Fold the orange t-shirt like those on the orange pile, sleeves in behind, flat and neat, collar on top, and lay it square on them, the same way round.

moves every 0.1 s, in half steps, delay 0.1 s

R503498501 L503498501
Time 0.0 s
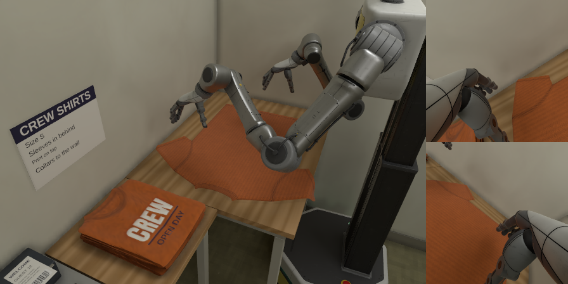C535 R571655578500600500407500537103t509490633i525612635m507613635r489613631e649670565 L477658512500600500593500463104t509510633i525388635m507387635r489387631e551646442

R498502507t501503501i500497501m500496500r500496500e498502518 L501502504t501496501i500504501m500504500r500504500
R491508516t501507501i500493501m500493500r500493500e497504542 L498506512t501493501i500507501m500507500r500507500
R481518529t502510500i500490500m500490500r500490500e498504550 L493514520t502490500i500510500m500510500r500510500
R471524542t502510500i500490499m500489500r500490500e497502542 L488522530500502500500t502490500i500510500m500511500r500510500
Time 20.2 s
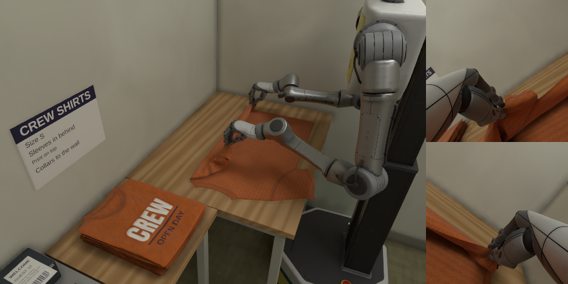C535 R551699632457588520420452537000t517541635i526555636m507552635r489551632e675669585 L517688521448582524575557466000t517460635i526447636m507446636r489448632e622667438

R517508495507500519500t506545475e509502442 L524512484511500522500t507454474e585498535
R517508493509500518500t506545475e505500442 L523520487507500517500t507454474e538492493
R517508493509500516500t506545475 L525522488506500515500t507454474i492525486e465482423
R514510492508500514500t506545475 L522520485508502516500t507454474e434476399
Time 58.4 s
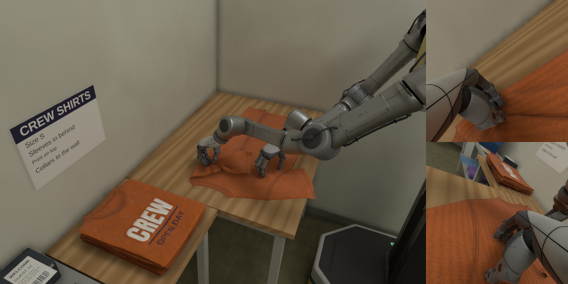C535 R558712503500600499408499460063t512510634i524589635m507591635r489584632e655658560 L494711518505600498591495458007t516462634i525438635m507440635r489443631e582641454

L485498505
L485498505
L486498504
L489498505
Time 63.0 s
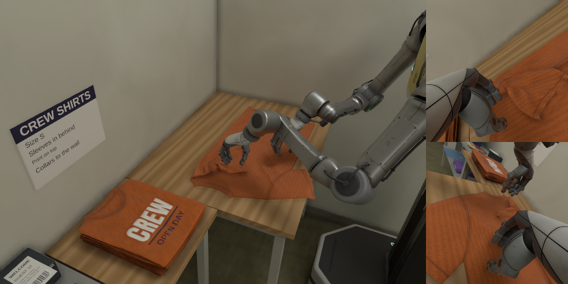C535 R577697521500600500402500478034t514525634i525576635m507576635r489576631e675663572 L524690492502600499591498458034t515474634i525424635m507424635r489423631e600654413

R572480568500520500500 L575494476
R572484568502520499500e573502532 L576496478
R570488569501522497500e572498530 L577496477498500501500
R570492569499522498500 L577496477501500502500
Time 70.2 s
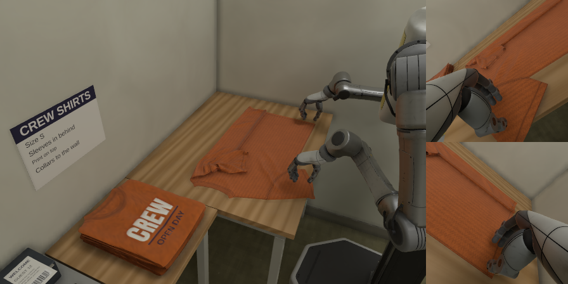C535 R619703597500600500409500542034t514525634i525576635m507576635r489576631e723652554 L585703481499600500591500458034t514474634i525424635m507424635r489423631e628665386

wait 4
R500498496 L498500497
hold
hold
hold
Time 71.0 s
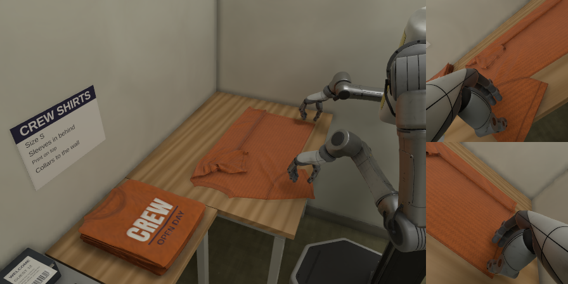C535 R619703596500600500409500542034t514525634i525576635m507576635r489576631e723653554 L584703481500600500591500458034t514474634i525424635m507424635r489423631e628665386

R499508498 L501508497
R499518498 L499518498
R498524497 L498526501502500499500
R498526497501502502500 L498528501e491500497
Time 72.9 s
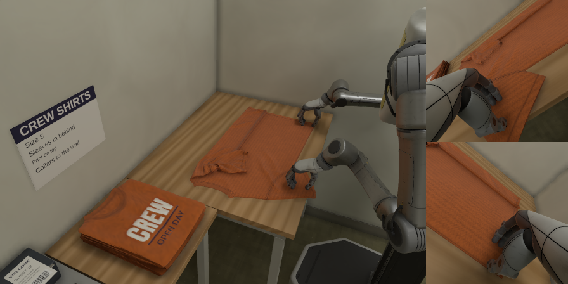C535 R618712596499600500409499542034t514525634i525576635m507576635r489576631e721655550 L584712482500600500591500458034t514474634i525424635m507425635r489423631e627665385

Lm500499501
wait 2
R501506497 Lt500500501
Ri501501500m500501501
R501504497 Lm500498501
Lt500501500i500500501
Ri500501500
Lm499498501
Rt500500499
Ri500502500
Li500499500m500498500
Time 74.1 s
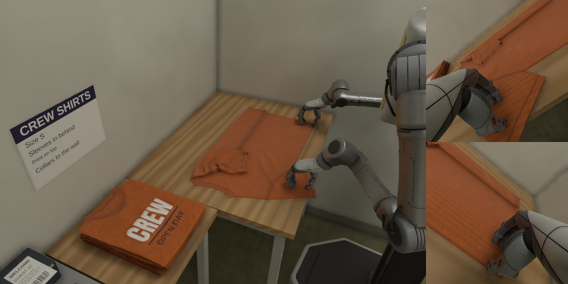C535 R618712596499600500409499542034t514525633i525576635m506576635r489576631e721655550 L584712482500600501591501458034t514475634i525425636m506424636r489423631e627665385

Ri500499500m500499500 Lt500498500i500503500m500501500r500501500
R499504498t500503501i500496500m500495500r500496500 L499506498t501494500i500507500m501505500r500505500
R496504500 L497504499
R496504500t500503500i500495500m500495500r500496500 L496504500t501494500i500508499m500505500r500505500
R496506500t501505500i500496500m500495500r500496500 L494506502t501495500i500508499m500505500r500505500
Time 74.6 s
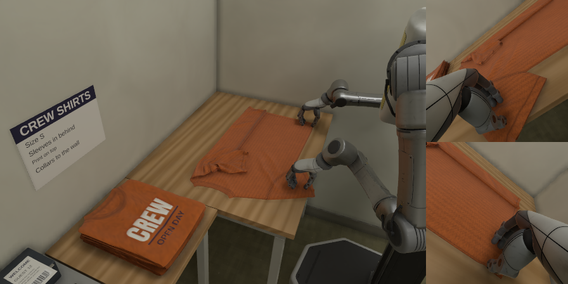C535 R617712597499600500409499542029t515527634i525572635m506572635r489573631e720655551 L583712482500600501591501458024t515470635i525430636m507428635r489428631e626665386

R496504500t501505500i500496500m500495500r500496500 L494504502t501495500m500505500r500505500
R496504500i500496500m500496500r500496500 L496504500t501495500i500505500m500505500r500505500
R494504502t501505500i500496500m500495500r500496500 L494504502t501495500i500505500m500505500r500505500
R493504500t501505500i500496500m500495500r500496500 L494504502t501494500i500505500m500505500r500505500
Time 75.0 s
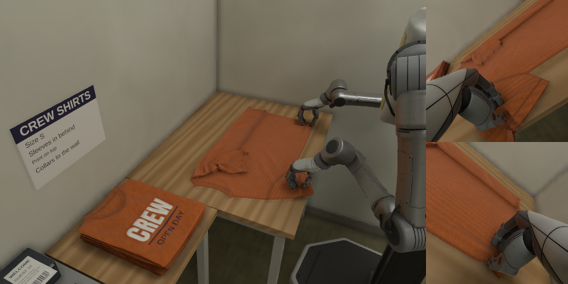C535 R616712597499600500409499542018t515531634i525567635m507565635r489567631e719656552 L582712483500600500591500458011t516464635i525438636m507436635r489435631e625665386

R494504499t501505500i500496500m500496500r500496500 L494504502t501494500i500506500m500505500r500505500
R496506500t501505500i500496500m500495500r500496500 L497504502t501494500i500505500m500505500r500505500
R496506500t501505500i500496500m500495500r499496500 L497506502t501494500i500506500m500505500r500505500
R496504500t501506500i500496500r499496500 L494504502t501493499i500506499m500505500r500505500
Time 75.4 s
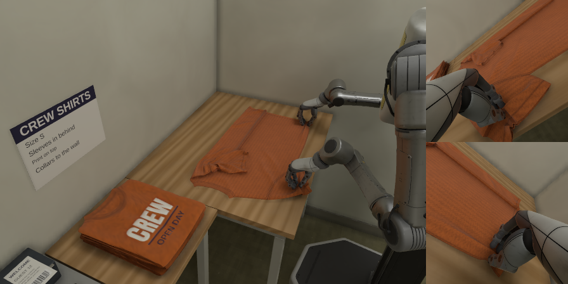C535 R615712598499600500409499542008t516536635i525561635m507560635r489562631e718656552 L581712483500600500591500458001t517460635i525444636m507442635r489441631e625666387

Rt501506500i500496500m500495500r500496500 Lt501497499m500505500r500505500
R497506499t501506500i500496500m500495500r500496500 Lm500506500r500505500
R499506498t501507499i500496500m500495500r500496500 Lt502488497i498505499m500502499r500504500
R501506497t501503499i500495500m500494500r500496500 Lt504472490i496513495m499506496r500503500
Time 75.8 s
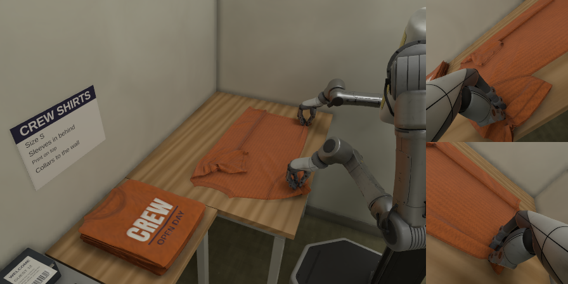C535 R615712598499600500409499542001t516539636i525557636m507556636r488557631e717656553 L580712483500600500591500458000t517461636i526447636m507446636r489447632e624666388

R501506497i500494499m500498499r500496500 Lt506457479i494521490m499510493
Rt501506499i500496499m500498499r500495500 Lt507453474i493525487m499512493
Rt503521493i498492496m499495497 Lt507454474m499512493
Rt505536484i495484492m499490495 Lt507454474i493525487
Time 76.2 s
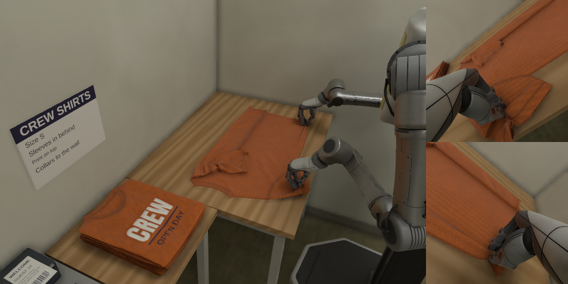C535 R615712598499600500409499542000t516539636i526555636m507555636r488552631e717656552 L580712483500600500591500458000t517458635i525446636m507445635r489449632e624666387

Rt507547474i494477487m498486492 Lt507455474
Rt507546474i492478488 Lt507455474
R501504497t506545475i491482490 Lt507455474
Rt506545475i493479489 Lt507455474
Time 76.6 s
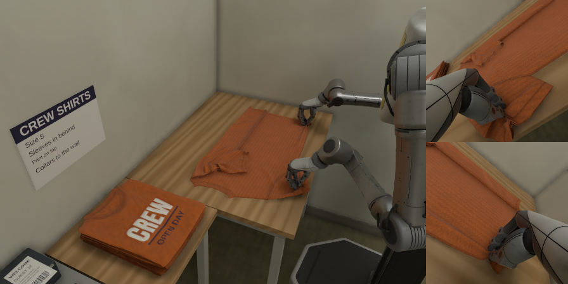C535 R615712598499600500409499542000t517541635i526554635m510555636r488551631e717656552 L580712483500600500591500458000t517457635i526446636m507445635r489449632e624666387

Rt506545475 Lt506455474
Rt506545475i493478488 Lt506455474
Rt506545475 Lt506455474
Rt506545475 Lt506455474
Rt506545475 Lt506455474
Rt506545475 Lt506455474
R499504498498500497500t506545475 L500500500499500498500t506455474
R497502499497498492500t506545475 L498494501497500495500t506455474
R496498500496498491500t506545475 L496488500496500493500t506455474m498513493
R497494499495500489500t506545475 L496482500497500492500t506455475
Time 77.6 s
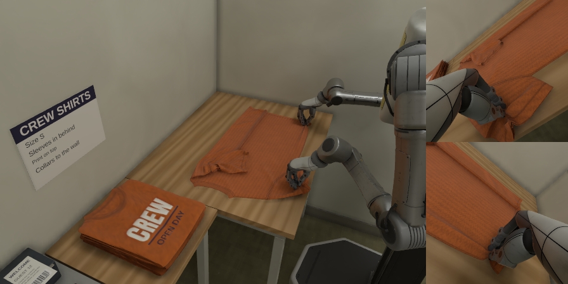C535 R614712598503600499409504542000t517541635i526554635m509555636r488551631e716656555 L580711484503600498591497458000t518455634i526445636m506445635r489449632e624666389

R496488500494500487500t506545475 L496474500495500489500t506458476
R496484500493500485500t506545475 L494468502494500487500t506459476
R495482503492500484500t506545475 L488464503493500485500t506459476
R492480505491500482500t506545475 L483462506492500484500t506459476
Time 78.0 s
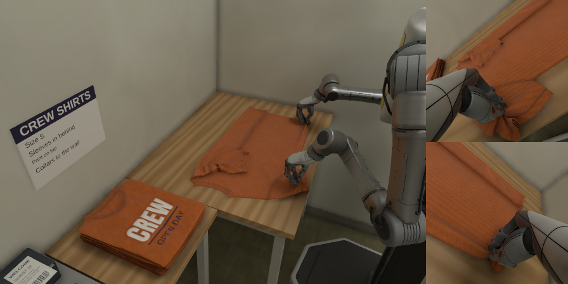C535 R614709599514599494410515541000t517542635i526554635m509555636r488551631e711654561 L579704484512599495590487458000t518454634i526444636m504446635r489449632e621668394

R489480505492500479500t506545475 L481462507491500482500t506459476e451512543
R489480505490500478500t506545475 L478462510491500482500t506459476e430510540
R487480506490500478500t506545475m496485492 L472464508491500482500t506459476e433506543
R484480505490500480500t506545475 L470464509491500482500t506459476e435504547
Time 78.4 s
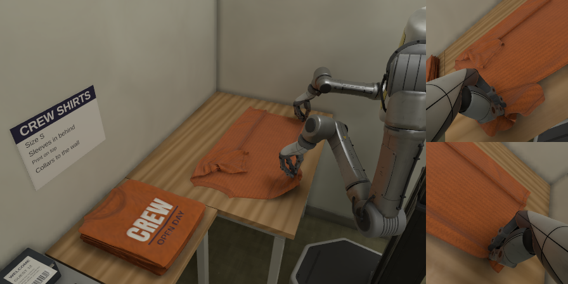C535 R612705600529595487414532540000t517542635i526554635m508555636r488551631e703652570 L574697486525596488587473460000t518453634i526444636m504446635r489449632e610670403

R484482505490500480500t506544475 L470466512493500481500t506459476e427500545
R485484507492500479500t506544475m499485492 L466468514491500482500t506460476e420496542
R481486507492500479500t506544475 L463470517491500482500t506460476e424490544
R479488508492500479500t506544475 L460474519494500483500t506460476e370470516
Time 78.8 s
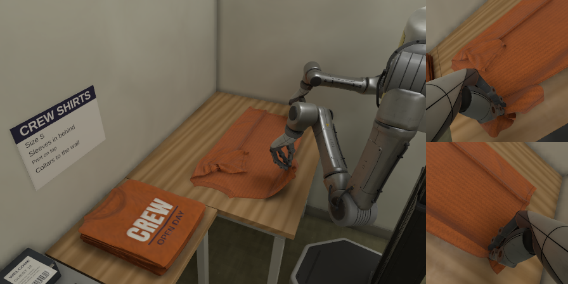C535 R610702601541589481419545538000t517542635i526555635m506554636r488551631e695651575 L569691489536592483583460462000t518453634i526444636m504445635r489449632e598670410

R479488508492500479500t506544475 L459476517494500483500t506460476e353458504
R479490508490500480500t506544475 L454480513491500482500t506460476e372452508
R479490509490500480500t506544475 L454482517493500481500t506460476e403456519
R480492510492500479500t506544475 L454484520493498481500t506460476e421460525
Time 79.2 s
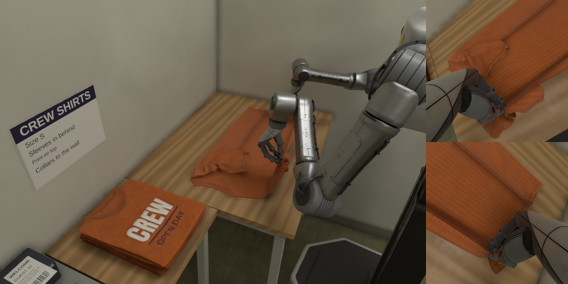C535 R605700603554581475427559534000t517542635i526555635m505554636r488551631e682648581 L560686493547585477577448464000t518453634i526444636m504445635r489449632e573662413

R479494511492498479500t506544475 L453488519493498481500t506460476e431462525
R477496512492500479500t506544475 L451492520494500483500t506460476e434458526
R478498510492500479500t506544475 L451494520494500483500t506460476e435454525
R477498508490500480500t506544475 L451496520494500483500t506460476e439452527
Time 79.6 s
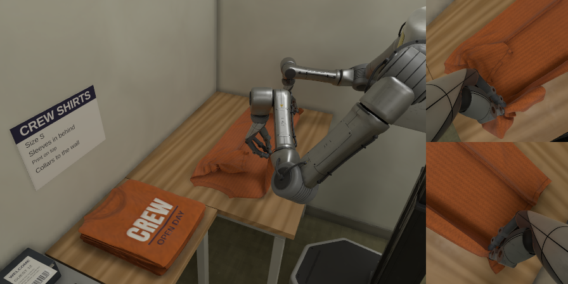C535 R601699606567568469439574529000t517542635i526555635m505554636r488551631e665644585 L549684498560575472568434469000t518453634i527443637m504445635r489449632e554651419

R477500508491500482500t506544475 L451500520494500487500t506460476e442452525
R478502510493500481500t506544475 L454502520496500491500t506460476e447454522
R481504507495498484500t506544475 L457504518t506460476e453456516
R483502506496500491500t506544475 L462506515t506460476e460458511
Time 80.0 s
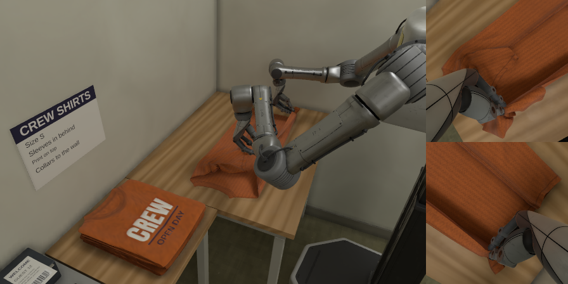C535 R596700608575556465449583523000t517543635i526555635m505554636r488551631e651640586 L539684503566569469563428471000t518453634i527443637m504445635r489449632e542642424

R488500503498500494500t506544475 L470506512t506460476e469466511
R489500502t506544475 L477506508t506460476e476474511
R494500502t506544475 L483504506t506460476e486484511
R496500500t506544475 L486502504t506460476
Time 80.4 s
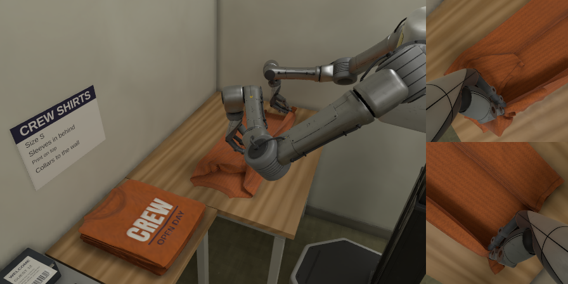C535 R593700609577553465452585522000t517543635i526555635m505554636r488551631e645638586 L533686505565569470563428471000t518453634i527443637m504445635r489449632e537636425

R497500499501500502500t506544475 L492502503t506460476
Rt506544475 Lt506460476
Rt506544475 Lt506460476
Rt506544475 Lt506460476
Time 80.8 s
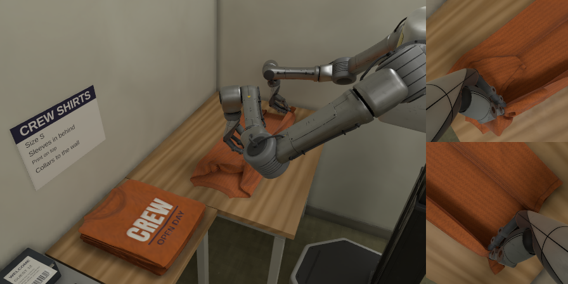C535 R593700609577554465451584523000t517543635i526555635m505554636r488551631e645638586 L532686506565569470563428471000t518453634i527443637m504445635r489449632e537636426

Rt506544475 Lt506460476
Rt506544475 Lt506460476
Rt506544475 Lt506460476
Rt506544475 Lt506460476
Rt506544475 Lt506460476
Rt506544475 Lt506460476
Rt506544475 Lt506460476
Rt506544475 Lt506460476
Rt506544475 Lt506460476
Rt506544475 Lt506460476
Rt506544475 Lt506460476
R502498499t506544475 L499498498t506460476
R498498501t506544475 L494500502499500498500t506460476
R494498502499500498500t506544475 L484504505t506460476
R489500505498500497500t506544475 L473510510498500497500t506460476
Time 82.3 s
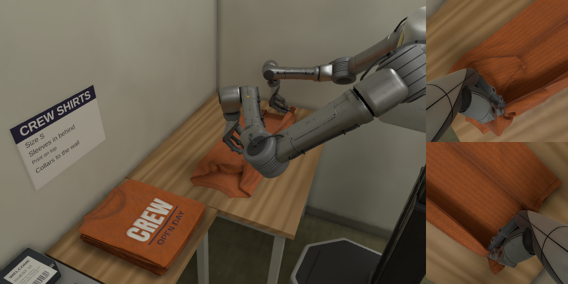C535 R592700610577553464452585523000t517543635i526555635m505554636r488551631e644637586 L531687506566569469562427471000t518453634i527443637m504445635r489449632e537635427

R487502506498500497500t506544475 L468512513497500495500t506460476
R486502504498500497500t506544475 L466514514498500494500t506460476
R489502505498498497500t506544475 L468516513498500494500t506460476
R489502505t506543475 L470518512498500497500t506460476
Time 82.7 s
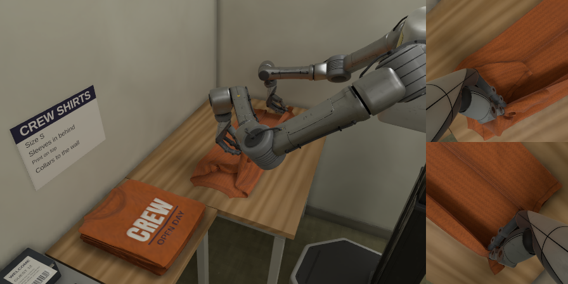C535 R589701612579550464454587521000t517543635i526555635m505554636r488551631e636634585 L523690510569565468559424473000t518453634i527443637m504445635r489449632e536632435

R488504503501500497500t506543475 L472518511498500497500t506460476
R489506502500500496500t506543475 L473520510497498495500t505460476
R488504503498500497500t506544475 L474524512498498494500t505460476
R489506502498500497500t506544475 L473526510498500497500t505460476
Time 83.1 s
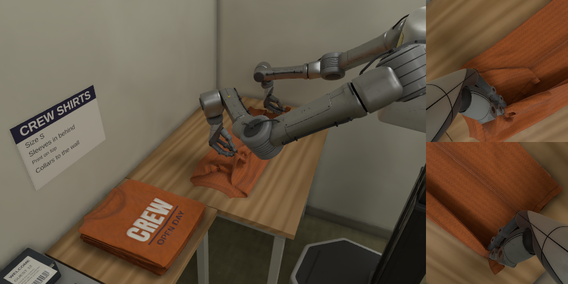C535 R586703613580547463457588519000t517543635i526555635m505554636r488551631e628630583 L517695512573561467555420475000t518452634i527443637m504445635r489449632e536630443

R492504503500500496500t506543475 L476524511498502497500t505461477
R496502500t506543475 L483518506498500497500t505461477
R499498498t506543475 L489510502t505461477
Rt506543475 L497504499t505461477
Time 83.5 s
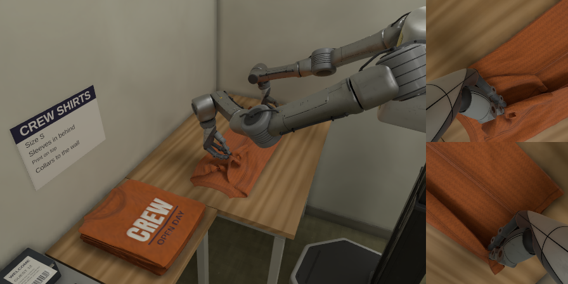C535 R584705614581545462459589519000t517543635i526555635m505554636r488551631e617624579 L513699514574558466553418476000t518452634i527443637m504445635r489449632e537627452

Rt506543475 Lt505461477
Rt506543475 Lt505461477
Rt506543475 Lt505461477
Rt506543475 Lt505461477
Rt506543475 Lt505461477
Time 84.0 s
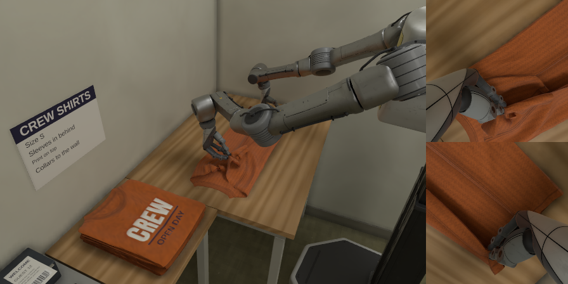C535 R584705614581546463458589519000t517543635i526555635m505554636r488551631e617624579 L513699514574558466553419476000t518452634i527443637m504445635r489449632e537627452

Rt506543475 L502496496t505461477
Rt506543475 L504496495t505461477
Rt506543475 Lt505461477
Rt506543475 Lt505461477
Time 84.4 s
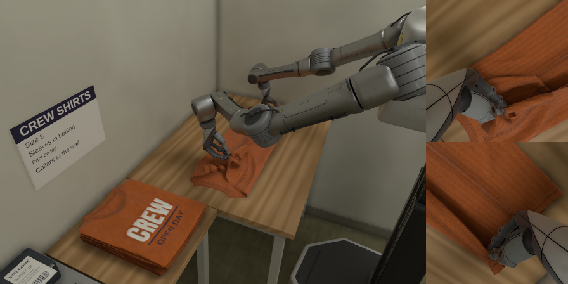C535 R584705614581546463458589519000t517543635i526555635m505554636r488551631e617624579 L513699514574558466553419476000t518452634i527443637m504445635r489449632e537627452

Rt506543475 Lt505461477
Rt506543475 Lt505461477
Rt506543475 Lt505461477
Rt506543475 Lt505461477
Rt506543475 L507498496t505461477
Rt506543475 L513498494t505461477
Rt506543475 L516498492502502499500t505461477
Rt506543475 L516498492t505461477
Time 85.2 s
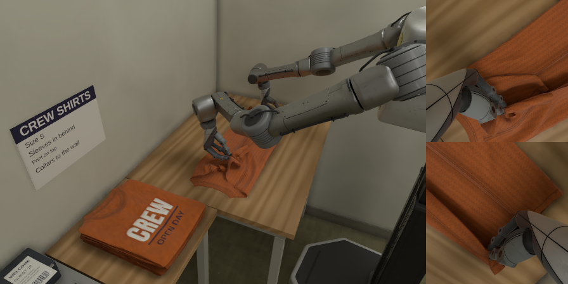C535 R584705614581546463458589519000t517543635i526555635m505554636r488551631e617624579 L514699514574559466553419476000t518452634i527443637m504445635r489449632e537628450

Rt506543475 L513498494t505461477
Rt506543475 Lt505461477
Rt506543475 Lt505461477
Rt506543475 Lt505461477
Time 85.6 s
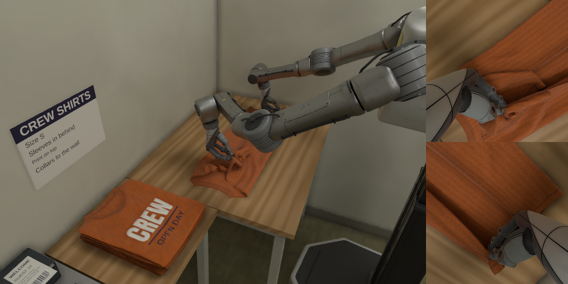C535 R584705614581546463458589519000t517543635i526555635m505554636r488551631e617624579 L516699513574558466553419475000t518452634i527443637m504445635r489449632e537629448

Rt506543476m500486492 Lt505461477m501512493
Rt504533483i495485492m500493495r500505501 Lt503472485i494520491m501506496r500495500
Rt500507495i498503498m501508498r500516501 Lt499498496i497501497m502492499r500485501
R506494494501500502500t498486500i501515500m501517500r500520501 L501496497501500502500t497519501i499492498m503481502r500481502
R506494494500500504500t497481501i504516500m501515500r500513500 Lt496524501i500483499m502481500r500482500
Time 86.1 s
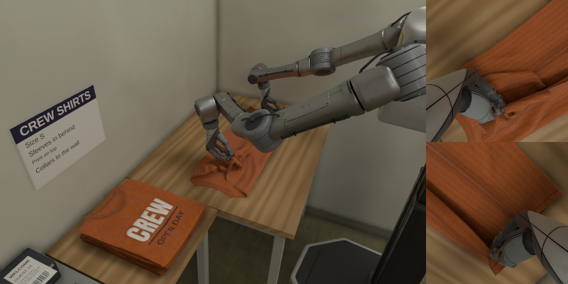C535 R584704614581546463458589519000t518545633i522561636m506558634r488561632e618625579 L516699513574558466553419475000t518452632i525439637m505441634r489439632e537629448

R506494494502500506500t496479502i502516500m501515501r500510499 L501496497500500504500t496524502i500482499m501486501r500489499
R506494494504500507500t499491500i501506500m500507500r500506499 L502496499t498510501i500490500m500495500
R502492496504500507500t500498500i500501500 L500496500502500503500t500501500i500499500m500499500
R501492497503500508500i500498500 L497496499502498503500m500501500
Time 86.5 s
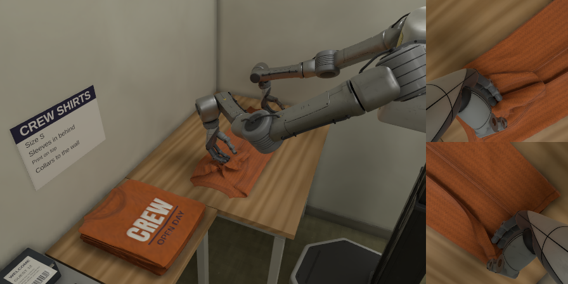C535 R584704614579550464454586521034t514525634i525576635m506575635r488575631e626629582 L516699513572560466555420475036t514476634i525423635m506424636r489425632e537630447

R498492497503500508500t500501500 L494494499503498505500i500502500
R498492497503500508500t500501500 L494494499503500505500
R499492498503500508500 L497494499502500503500
R499490498503500508500 L497494499500500504500
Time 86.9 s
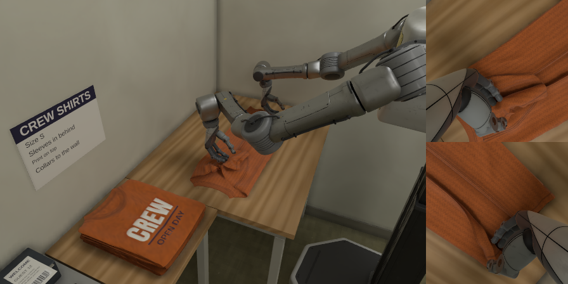C535 R583703614576555465449583523032t515526634i525575635m506575635r488575631e632632584 L514698514570563468557423473032t515474634i525425635m506425636r489425632e536630446

R499492498504500509500 L496492500502500506500
R497492499505502508500 L496492500504500507500
R496490498506502513500 L496492500505500508500
R496488498508500516500e528518499 L496490500506500513500
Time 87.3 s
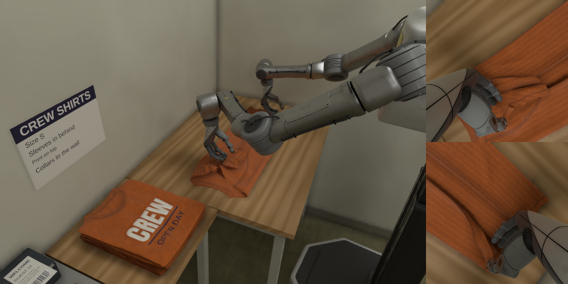C535 R582702615572561467444579526032t515526634i525575635m506575635r488575631e637634585 L513697514568567469561426472032t515474634i525425635m506425636r489425632e536630444

R496488498509500518500 L494488502506500517500
R494486499507500519500 L494488502508500516500
R494486499507500519500 L494488502508500516500
R493484500509500518500 L491486501508500516500
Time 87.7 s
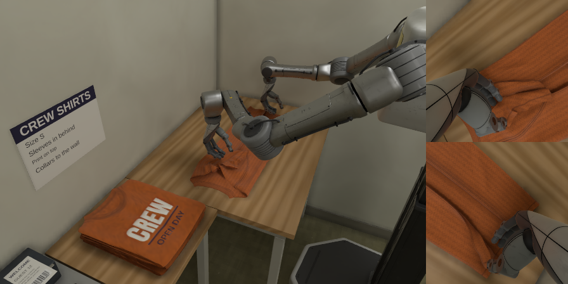C535 R580700615562573471434569530032t515526634i525575635m506575635r488576631e646638585 L511696515559576473569435468032t515474634i525425635m506425636r489425632e536631439

R491484501509500518500 L491486504508500516500
R491482501507500519500 L491486504508500516500
R491482501507500519500 L489484502508500516500e494496487
R493482500509500518500 L489482502508500516500e492494488
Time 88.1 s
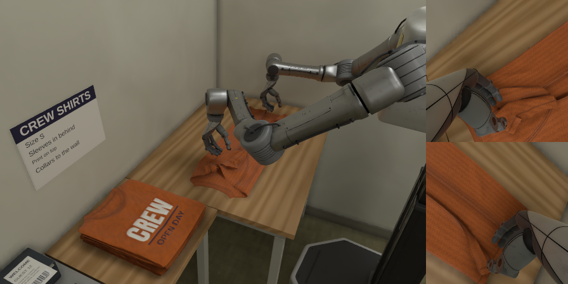C535 R577698616552582476425557534032t515526634i525575635m506575635r488576631e652641585 L508693517550584477576445465032t515474634i525425635m506425636r489425632e535631435

R490482499509500518500 L491482504507500515500
R490484499505500516500 L491486504506500513500
R491486501506500513500 L491488504506500510500
R494488502505500511500 L492490503505500508500
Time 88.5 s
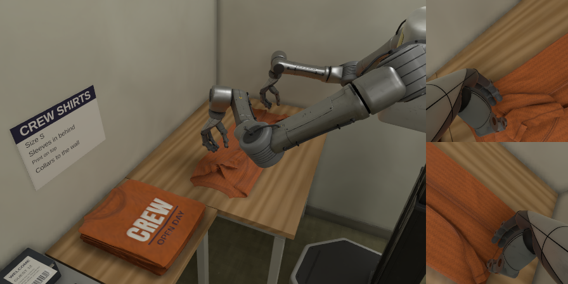C535 R575695616541589481419545537032t515526634i525575635m506575635r488576631e657643585 L505690518540590481581455463032t515474634i525425635m506425636r489425632e534631432

R496490498504500509500 L496490500503500508500
R497490499503500508500 L497492499502500506500
R499494498 L499494498502500503500
hold
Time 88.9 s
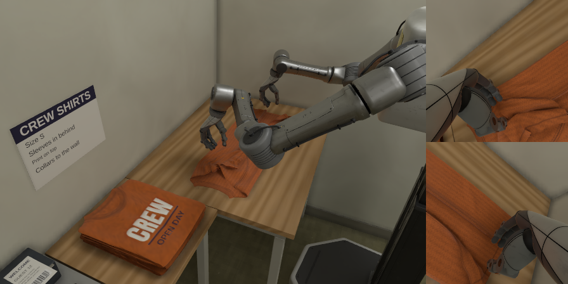C535 R573693617535592483416539538032t515526634i525575635m506575635r488576631e659643585 L504689519536592483583460462032t515474634i525425635m506425636r489425632e534631431

hold
hold
R512498492 L514498496501500502500
R525498484501502502500 L529500493
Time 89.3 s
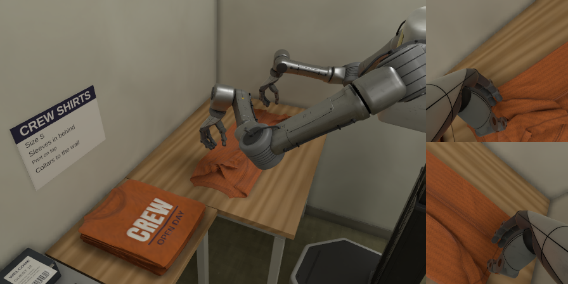C535 R573693617535592483416539538032t515526634i525575635m506575635r488576631e659643585 L504689519536592484584461462032t515474634i525425635m506425636r489425632e534631431

R541498476503502505500 L549500488502500503500
R553498471503500505500 L561502484503500505500
R556500469503500505500 L567504483503500505500
R555504467503500505500 L568508480502500506500
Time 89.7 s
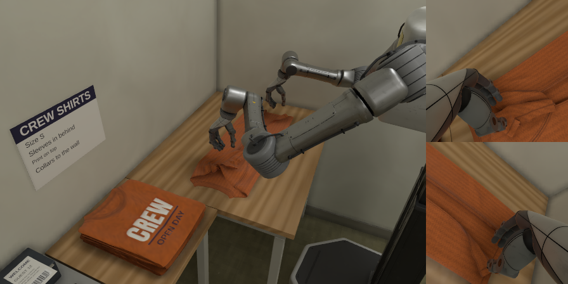C535 R584693611532594486415535540032t515526634i525575635m506575635r488576631e672648582 L516690516532594486585465461032t515474634i525425635m506425636r489425632e538637425

R553506468502500506500 L565512480502500506500
R553508471502500506500 L561514480503500505500e520522475
R550510475502500503500 L557514478502500503500
R548512474502500503500 L554518477502500503500
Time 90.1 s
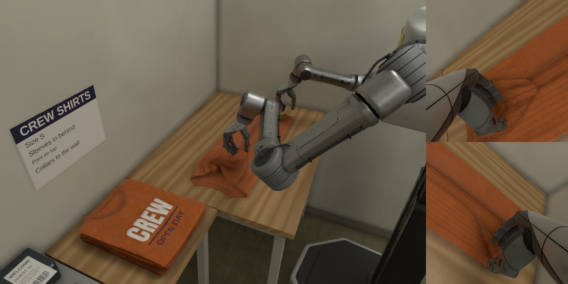C535 R593695606528595487414531540032t515526634i525575635m506575635r488576631e683651578 L528692513528595487586469460032t515474634i525425635m506425636r489425632e542641420

R544520476 L551530477
R541530479 L544540479
R525538487 L527544487
R508540495 L510544494
